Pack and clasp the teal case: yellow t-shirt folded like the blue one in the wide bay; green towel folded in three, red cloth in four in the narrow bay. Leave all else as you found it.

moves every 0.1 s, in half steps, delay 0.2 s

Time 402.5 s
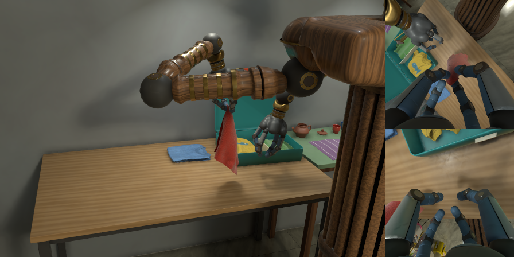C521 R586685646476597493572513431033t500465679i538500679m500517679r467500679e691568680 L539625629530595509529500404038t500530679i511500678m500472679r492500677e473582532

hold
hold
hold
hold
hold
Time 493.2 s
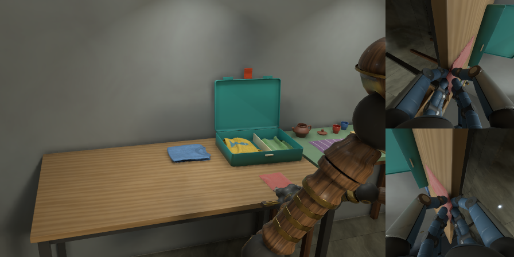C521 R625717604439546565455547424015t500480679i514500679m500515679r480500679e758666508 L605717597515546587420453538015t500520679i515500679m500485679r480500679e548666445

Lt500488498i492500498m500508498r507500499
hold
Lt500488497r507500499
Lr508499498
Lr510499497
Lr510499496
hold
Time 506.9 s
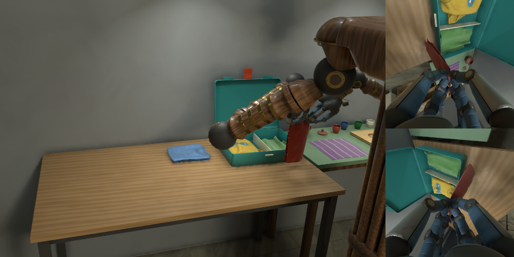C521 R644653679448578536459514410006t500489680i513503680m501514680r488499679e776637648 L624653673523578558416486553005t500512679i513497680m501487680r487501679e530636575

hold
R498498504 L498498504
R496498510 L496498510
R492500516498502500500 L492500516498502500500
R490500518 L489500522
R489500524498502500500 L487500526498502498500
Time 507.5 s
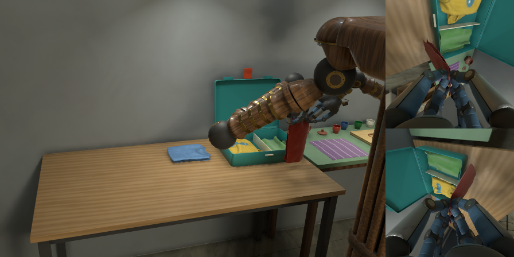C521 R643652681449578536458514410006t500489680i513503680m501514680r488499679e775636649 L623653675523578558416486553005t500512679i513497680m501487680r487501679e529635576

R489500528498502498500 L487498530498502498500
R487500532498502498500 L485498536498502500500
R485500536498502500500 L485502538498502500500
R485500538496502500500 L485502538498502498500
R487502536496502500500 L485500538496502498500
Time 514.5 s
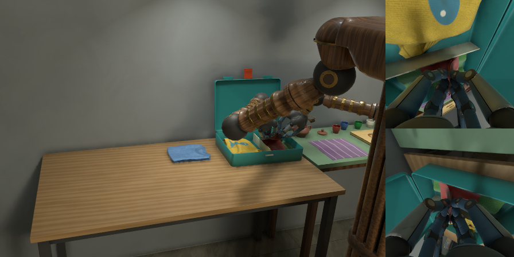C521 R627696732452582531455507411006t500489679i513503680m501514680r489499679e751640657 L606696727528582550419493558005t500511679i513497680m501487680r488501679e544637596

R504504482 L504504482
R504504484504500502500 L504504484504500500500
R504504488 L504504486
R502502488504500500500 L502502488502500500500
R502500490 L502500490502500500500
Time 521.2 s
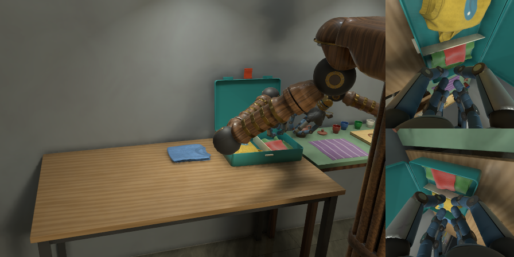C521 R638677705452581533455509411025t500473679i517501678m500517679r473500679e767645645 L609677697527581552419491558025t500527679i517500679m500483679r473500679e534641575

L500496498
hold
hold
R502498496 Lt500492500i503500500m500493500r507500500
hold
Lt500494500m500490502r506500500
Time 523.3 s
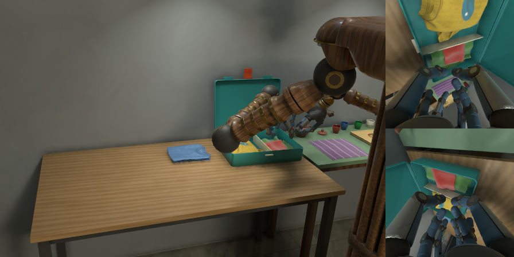C521 R639676705452581533456510411025t500473679i517501678m500517679r473500679e768644646 L608676698527582551420490559091t500520679i520500679m500410686r480500679e533639577

R510490500504498496500 L498498512502504506500m500489496
R510490500504496496500 L496498514502504508500m500490496
R510488500504496496500 L494500518502506510500m500491496
R512488500506496496500 L493500520502506510500
R514486500506496496500 L493500520502506510500
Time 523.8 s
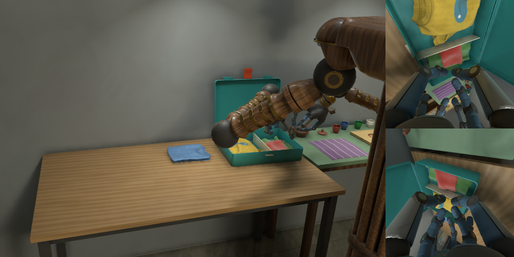C521 R642673706454581535458515410025t500473679i517501678m500517679r473500679e770642647 L607677703523583551423483562107t500520679i520500679m500393680r480500679e533635582

R514486500506496496500 L493500520502506510500
R514486500506496496500 L493500520502506510500
R514486500506496496500 L493500520502506512500
R514484500506496494500 L493498522502506512500
R514486500506496494500 L493498522502506510500
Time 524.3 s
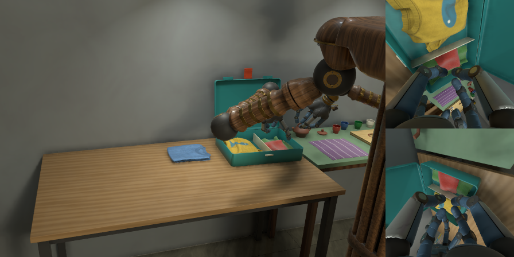C521 R646670706455581538463522410025t500473679i517501678m500517679r473500679e773639648 L604677709518585550429475566110t500520679i520500679m500390679r480500679e532630588

R512486502506496496500 L493498522502506510500
R512486502506496496500 L493500520502506510500
R514486500506496496500 L493500520502506512500
R514486500506496496500 L493500520504506512500
R514486500506496494500 L493500520504506510500
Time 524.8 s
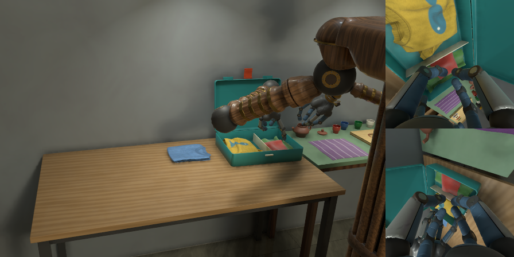C521 R649666707457580541467529410025t500473679i517501678m500517679r473500679e776636649 L602678715512586550437467570110t500520679i520500679m500390679r480500679e533625595

R514486500506496494500 L493500520502506510500
R512486500506496496500 L491500520502506512500
R512486500506496496500 L493500522502506512500
R514486500506496496500 L495500520502506510500
R514486500506496496500 L491500520502506510500
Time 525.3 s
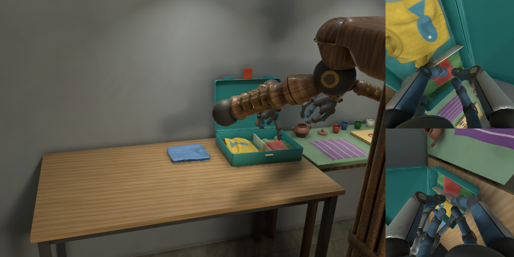C521 R653662708459579545473536411025t500473679i517501678m500517679r473500679e779632650 L600678723505586551446459573110t500520679i520500679m500390679r480500679e535621601

R512486500506496496500 L493500520502508510500
R512486500506496494500 L493500520502506510500
R514486502506496494500 L493500520502506512500
R514486502506496496500 L491500522502506512500
R512486500506496496500 L491498522504506510500
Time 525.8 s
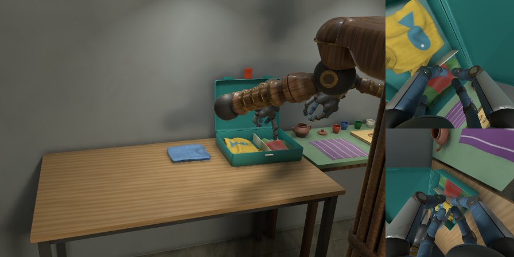C521 R657659709461579548477542412025t500473679i517501678m500517679r473500679e783628651 L598679728500586552454454576110t500520679i520500679m500390679r480500679e536617607

R512486500506496496500 L493498520504506510500
R512484500506496496500 L493500520502506512500
R512484500506496496500 L491500520502506512500
R512486500506496494500 L493500520502508510500
R514488500506496494500 L491500520502506510500
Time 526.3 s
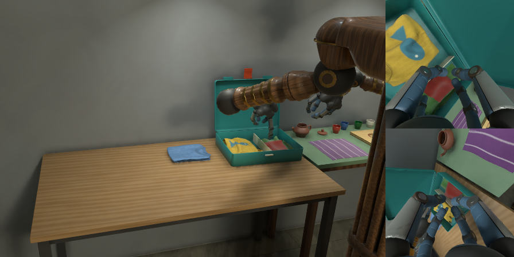C521 R661655710462577551483548414025t500473679i517501678m500517679r473500679e786625651 L595679735494584553465448578110t500520679i520500679m500390679r480500679e539613612

R514486500506496496500 L491500520502506510500
R512486500506496496500 L494500518502506510500
R510488500506496496500 L494498516502506510500
R508490500506496496500 L494498514502504508500
R508490498 L496500512502504506500
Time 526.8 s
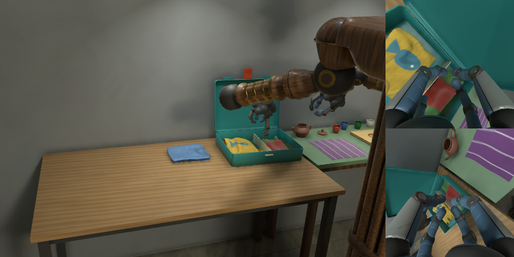C521 R664652711463576554488553416025t500473679i517501678m500517679r473500679e789621651 L593680741490583554474445579110t500520679i520500679m500390679r480500679e542610616

R506490498504498498500 L496500510502504506500
R506492500504498498500 L496498510502504506500
R506494500502498498500 L496498506
R504496498 L496498504502502502500
hold
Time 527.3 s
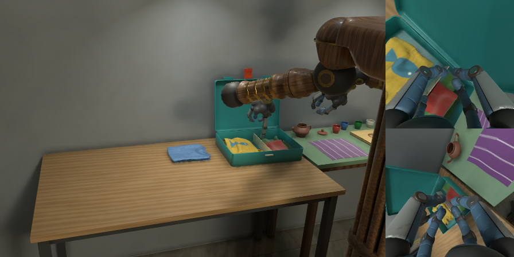C521 R666650712463575555491556418025t500473679i517501678m500517679r473500679e791619650 L592680744487582556480443580110t500520679i520500679m500390679r480500679e543608618

L500498498500500502500
hold
hold
hold
L498498498
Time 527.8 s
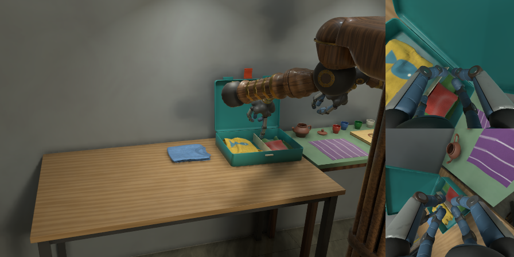C521 R666650712463575555491556418025t500473679i517501678m500517679r473500679e792619650 L592680745486582556481443580110t500520679i520500679m500390679r480500679e544608619

R498496496
L496498498
hold
R498498498
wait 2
L500502498
L498506498500500498500
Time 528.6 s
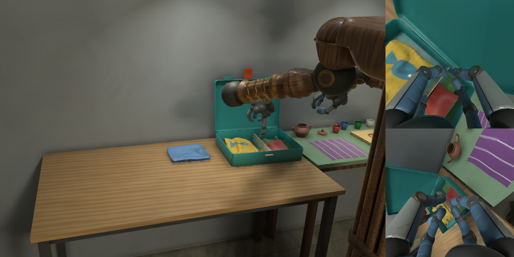C521 R666650712463575555491556418025t500473679i517501678m500517679r473500679e791619651 L591680745486582556481443580110t500520679i520500679m500390679r480500679e543608619

L498508498
L498510498
L500514498502500498500
L500518498
L498520498500502498500e506506502
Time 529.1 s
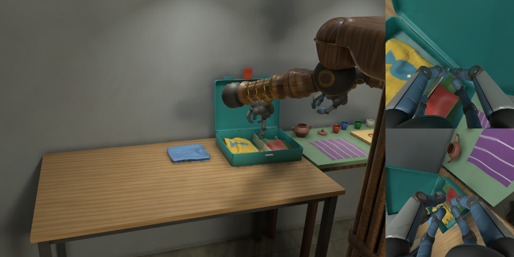C521 R666650712463575555491556418025t500473679i517501678m500517679r473500679e791619651 L591684745487582556480442579110t500520679i520500679m500390679r480500679e544610618

L498520498500502496500e506504502
L496518498
L498520498502500498500
L498520498502502498500
L498522496
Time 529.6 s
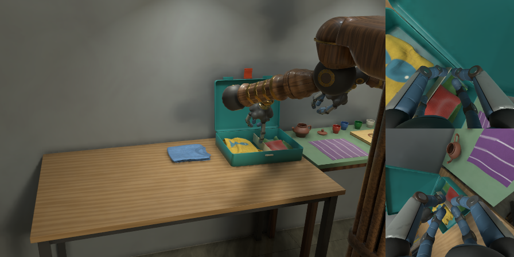C521 R666650712463575555491556418025t500473679i517501678m500517679r473500679e791619650 L591689745490582557479442579110t500520679i520500679m500390679r480500679e545612617

L500524496500500498500
L500524494
L500522492
L500520490
L502512488
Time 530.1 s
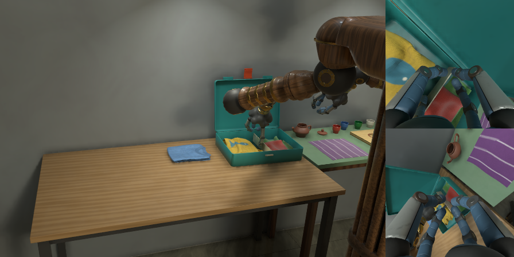C521 R666650712463575555491556418025t500473679i517501678m500517679r473500679e791619651 L591696745491582557479443579110t500520679i520500679m500390679r480500679e546616616

L502504486
L503500480
L505498474
L507498472
L507500472
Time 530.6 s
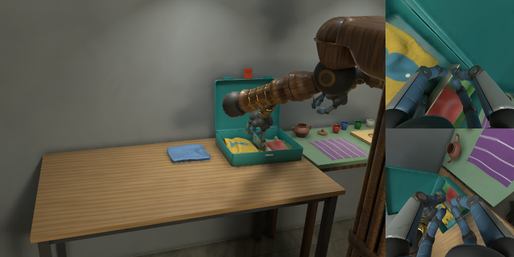C521 R666650712463575555491556418025t500473679i517501678m500517679r473500679e791619650 L592698740491582557479442579110t500520679i520500679m500390679r480500679e544618613

L505500472
L503498476
L502498482500500502500
L500498486498498506500
L500498488498498506500
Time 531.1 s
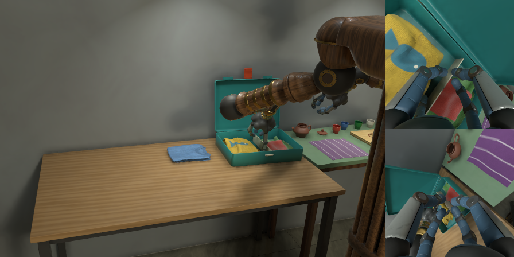C521 R666650712463575555491556418025t500473679i517501678m500517679r473500679e791619650 L593698734490581557480442579110t500520679i520500679m500390679r480500679e541619610

L500498490498498506500
L498500492498498506500
L500498494500498506500
L498498494500498504500
hold
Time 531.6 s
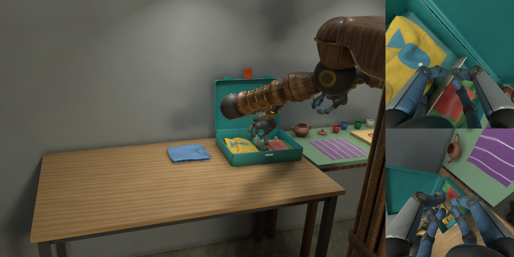C521 R666650712463575555491556418025t500473679i517501678m500517679r473500679e791619651 L593698732484582556481442580110t500520679i520500679m500390679r480500679e542619611

hold
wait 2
L502498496
L504498492
L504498490500500498500
L502498490500502496500
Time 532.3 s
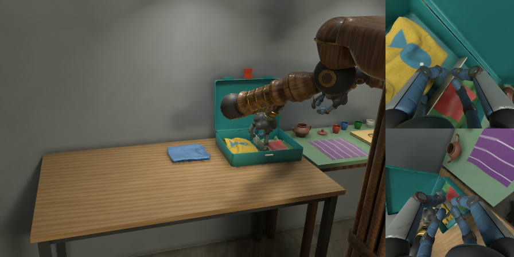C521 R666650712463575555491556418025t500473679i517501678m500517679r473500679e791619651 L594698731484582555481442580110t500520679i520500679m500390679r480500679e543619611

L500500492
L500502492502500498500
L500502494502500498500
L498504494
hold
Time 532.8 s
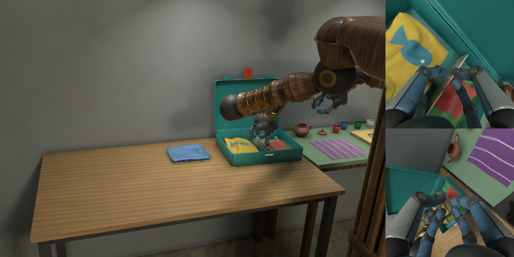C521 R666650712463575555491556418025t500473679i517501678m500517679r473500679e791619651 L594699730486582556481442579110t500520679i520500679m500391679r480500679e541620609

hold
L500500498500500500500
hold
L498500498
L498500498500500502500
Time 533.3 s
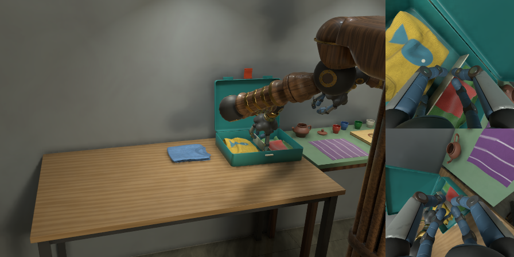C521 R666650712463575555491556418025t500473679i517501678m500517679r473500679e791619651 L594699729486582555481443580108t500520679i520500679m500392679r480500679e541620609

L496500496500498504500
L494500496500498506500
L492498496500498508500
L490498498500498510500
L492498498500498510500
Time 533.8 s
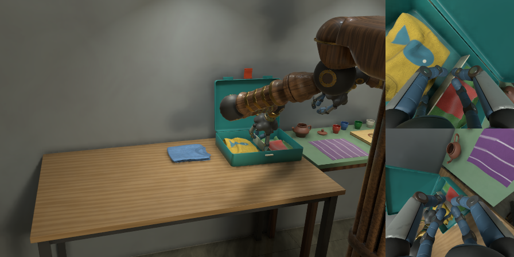C521 R666650712463575555491556418025t500473679i517501678m500517679r473500679e791619651 L593699729483582554481443580108t500520679i520500679m498392679r480500679e542619610

L492500496500498510500
L492500496500498510500
L490500496498496512500
L490500498498498512500
L492500498500498512500
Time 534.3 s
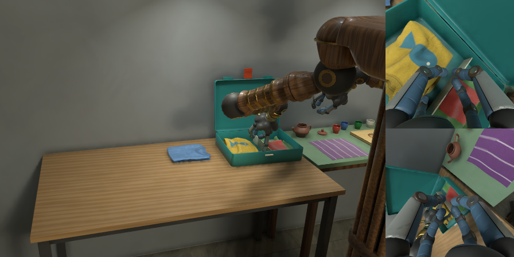C521 R666650712463575555491556418025t500473679i517501678m500517679r473500679e791619651 L591699728474581552484443581109t500520679i520500679m498392679r480500679e544618613

L494500496500498510500
L494500496500498510500m503499500
L492500498500498510500m504498500
L494500498500498508500m506497500
L496500498m506496499
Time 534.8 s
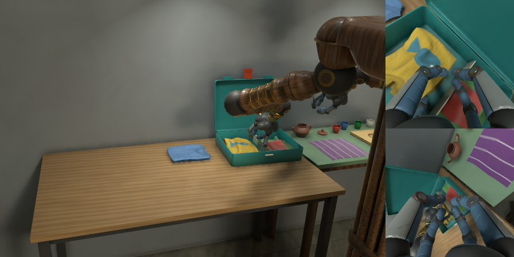C521 R666650712463575555491556418025t500473679i517501678m500517679r473500679e791619651 L589699728465579550487443581109t500520679i520500679m499391679r480500679e547617617

L496500496500500504500
Lm502496498
Lm498497497
L500500498m494495496
Lm491496497
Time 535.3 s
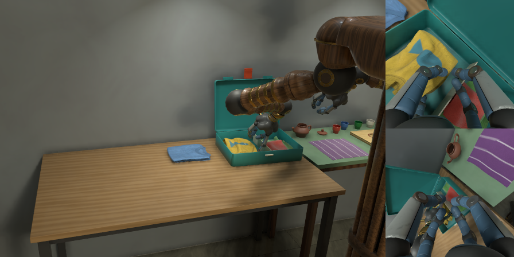C521 R666650712463575555491556418025t500473679i517501678m500517679r473500679e791619651 L588699728463579549488444582111t500520679i520500679m503389678r480500679e548617618

Lm490498499
Lm490500501
Lm492503502
Lm495506504
Lm499506504
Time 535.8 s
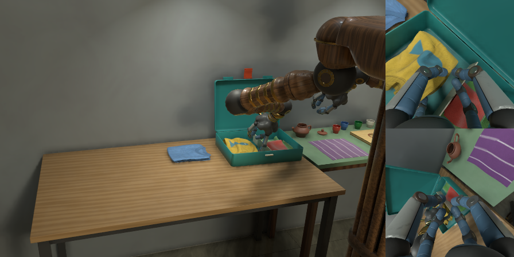C521 R666650712463575555491556418025t500473679i517501678m500517679r473500679e791619651 L588699728462579548489444582111t500520679i520500679m497389678r480500679e548616618

Lm502507504
Lm505506502
L500498500m507500499
L502492500m507494496
L506488500504500498500m501495497
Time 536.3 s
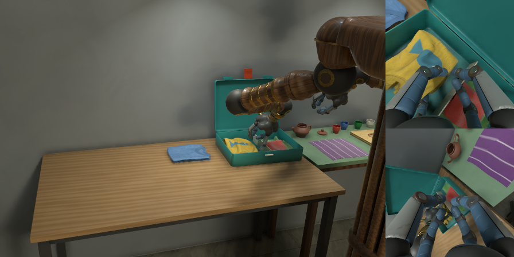C521 R666650712463575555491556418025t500473679i517501678m500517679r473500679e791619650 L589699728463579548488444582106t500520679i520500679m502394681r480500679e548616618

L510484500504500496500m497498499
L512484500502502494500m496501500
L514486500502504492500m497501500
L514484500502504488500
L508478500502504488500
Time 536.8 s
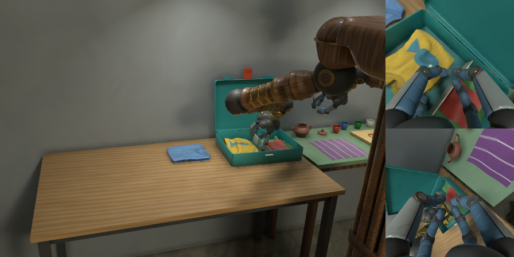C521 R666650712463575555491556418025t500473679i517501678m500517679r473500679e791619651 L592696729467579551487443581110t500520679i520500679m501390679r480500679e547616617

L500468500502504488500
L494458500502504488500
L494456498502504488500
L494462498502504490500
L492466496502502490500
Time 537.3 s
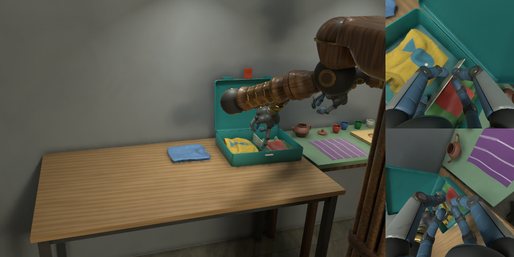C521 R666650712463575555491556418025t500473679i517501678m500517679r473500679e791619650 L593687729478581554484443580110t500520679i520500679m500391679r480500679e541614613

L488470496502502492500
L486472494502502492500
L482472492502502492500
L478472491502502492500
R500498496502500498500 L476472491502504492500
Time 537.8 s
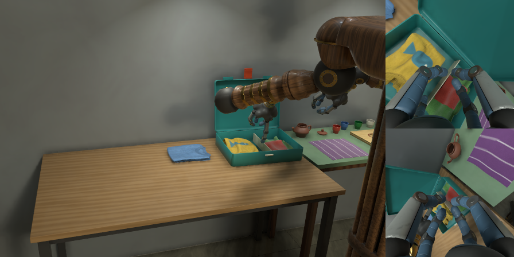C521 R666650712463575555491556418025t500473679i517501678m500517679r473500679e791619650 L589678728486582556480442579110t500520679i520500679m500391679r480500679e535612608

L474474489502504492500
R498498498500500500500 L472476487502502494500
L470476485502502494500
L466478485500502492500
L460480485500502492500
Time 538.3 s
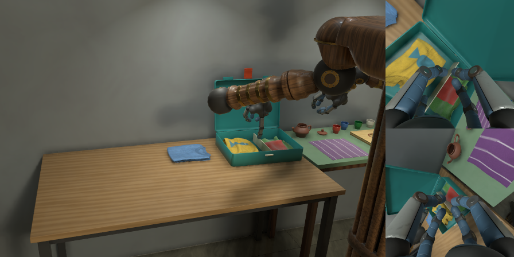C521 R666650712463575555491557418025t500473679i517501678m500517679r473500679e791619651 L583672726492581558479442579110t500520679i520500679m500391679r480500679e527610600

L460480483502502492500
L458482481502502492500
L456484481502504492500e473488465
L455486481502502494500e475488465
L456488481502502494500e479494465
